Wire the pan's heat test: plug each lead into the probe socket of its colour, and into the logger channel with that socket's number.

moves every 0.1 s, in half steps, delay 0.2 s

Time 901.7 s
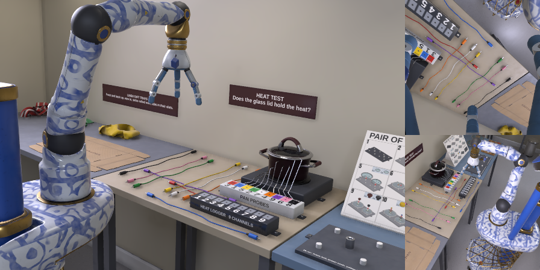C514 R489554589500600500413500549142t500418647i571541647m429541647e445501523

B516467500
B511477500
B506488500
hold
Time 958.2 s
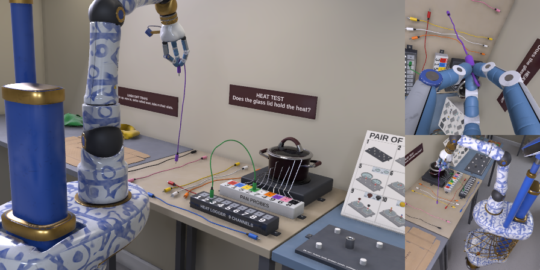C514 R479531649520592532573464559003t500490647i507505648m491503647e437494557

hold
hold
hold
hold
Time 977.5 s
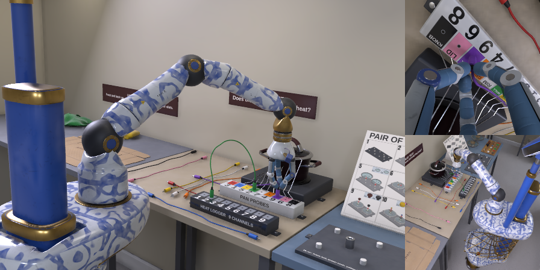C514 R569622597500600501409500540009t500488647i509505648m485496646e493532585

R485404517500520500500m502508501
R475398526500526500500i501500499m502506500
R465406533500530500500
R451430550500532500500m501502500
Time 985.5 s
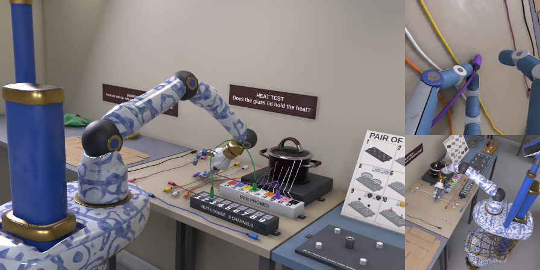C514 R505638659438567540518463591024t500491647i537521647m493504647e487546603

Ri488493502
Ri485491499
Ri483490497
Ri486492496
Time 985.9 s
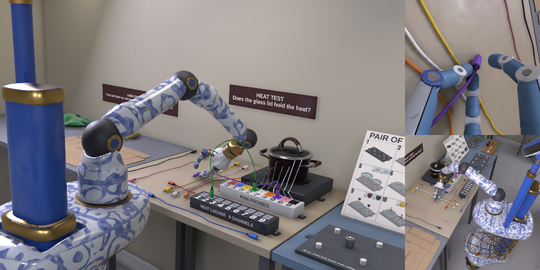C514 R505638659438567540518463591013t500491647i523513650m493504647e487546603

hold
hold
Ri496498499
Rt500502499i494496498
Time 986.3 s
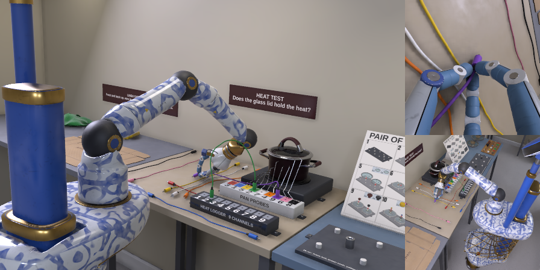C514 R505638659438567540518463591004t500491647i511506647m493504647e487546603

R500492500i492495498
R500480500501498499500t500503498i491495496
R500460497504494493500t500504498i491494495
R504442493506490489500i491494494m502501499e479458492
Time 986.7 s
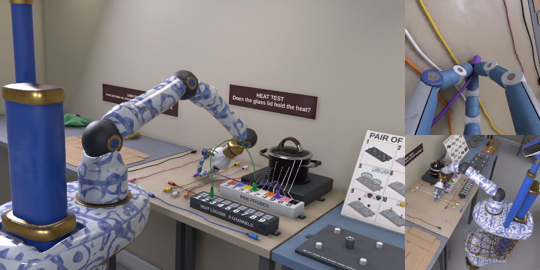C514 R505637659438567540517462591003t500491647i509505648m492504647e487546603

R510420488509486486500t500505498i492494493m503501499e476448487
R518404481510482482500e475440477
R523392472512478478500e474434467
R526386467512476475500e474436464
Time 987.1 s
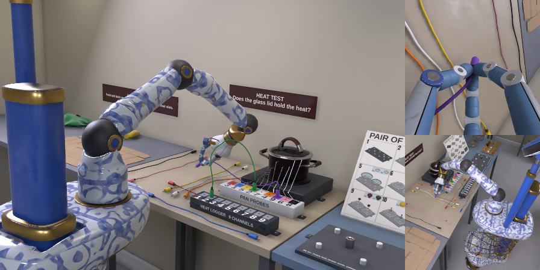C514 R506623657441571539507456590002t500492647i508505647m492504647e484538601

R532390461512474475500e478444463
R537396454511474476500e487456463
R544404445511472476500e494464462
R547410436511472476500
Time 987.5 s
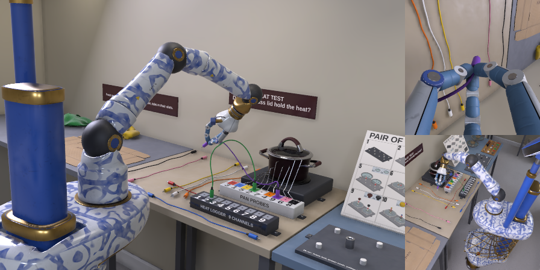C514 R513600649448578536482449584002t500492646i508505646m492505647e478524593

R549410432511472476500
R546410432509472478500
R543418426509470478500
R543430418508470476500
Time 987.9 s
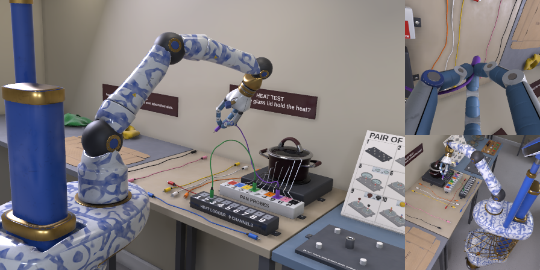C514 R523581636456584532457449574002t500492646i508505646m492505647e477517584

R542446405506470478500
R540462396505470479500
R537478391505468479500
R536490389505468479500e498486466
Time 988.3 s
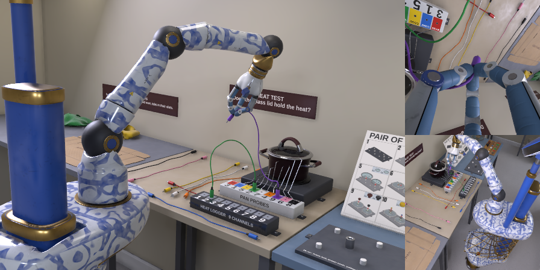C514 R533567617464589529434454559002t500492646i508505646m492505647e478512576

R536508389503468477500e499490470
R537526391502468479500e502492470
R538540392502468479500
R537546396502468479500
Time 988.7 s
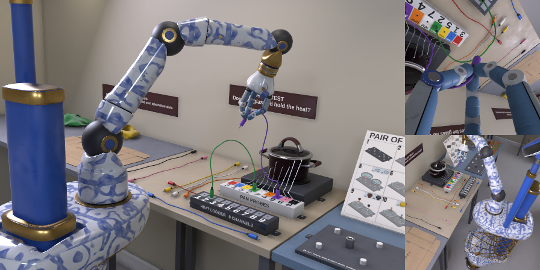C514 R542568590473593524414466537002t500492646i508505646m492505647e478509566

R531546410499472482500
R525544427499476484500e508496459
R521546438498476486500e509494422
R521556447498476486500e511496398
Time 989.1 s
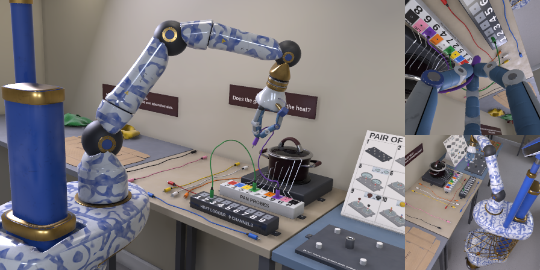C514 R549578571481596521404477518002t500492647i508505646m492505647e480508559

R520566454498476483500e514504396
R518580464498472483500e515514400
R515596472499468482500e521526403
R512604481499468482500e522534413
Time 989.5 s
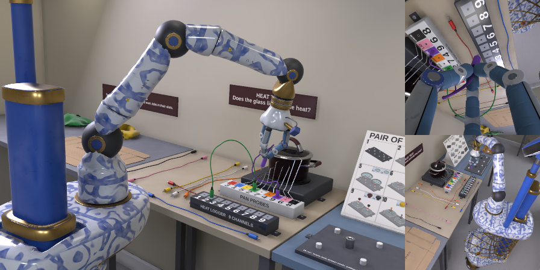C514 R554592560488598516401488500002t500492647i508505646m492505647e484509538

R506598489498470483500e522534430
R502582496496472484500e517530448
R500562500498474486500e511524462
R499544501497478489500e506518475
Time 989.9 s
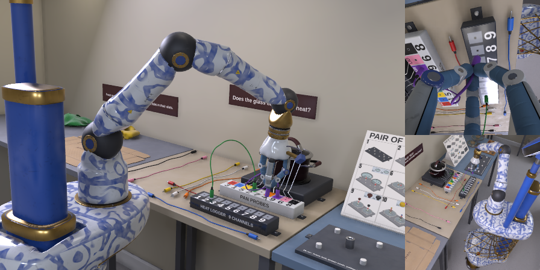C514 R556613557496599512402499478002t500492646i508505646m492505647e489517522

R499526501497486491500e505510485
R499514501499494496500e502504490
hold
hold
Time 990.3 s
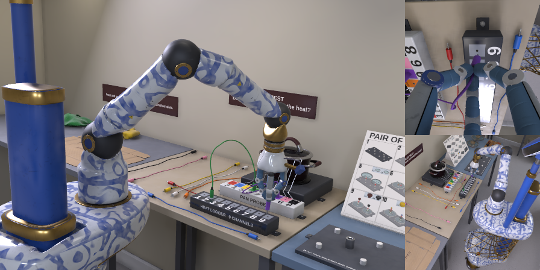C514 R556619557501599511406505468002t500492646i508505646m492505647e490519519

R500498500500500500500
hold
R501500499
R504504499
R504508499e507512490
R503510500e507516485
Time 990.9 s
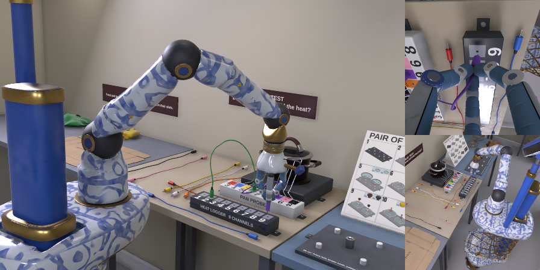C514 R556620557501599511406505467002t500492646i508505646m492505647e490520518

R501510499e506514486
R500508500e506510489
Re503508492
R500502500
